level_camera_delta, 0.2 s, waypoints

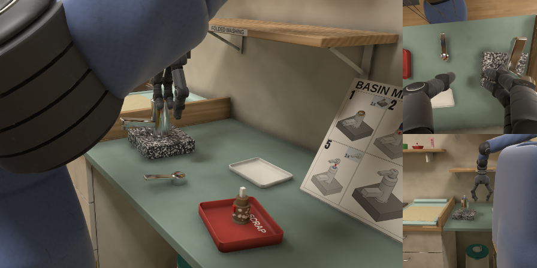R -70 270 965, 0 100 1, -44 -1 90, 62, tips 0 -43 176, 15 42 178, -15 42 178. Camera 439, 1 34 94, 100 -3 0

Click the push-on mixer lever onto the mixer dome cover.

R514545452499502500501t500500500i500501500m500501500
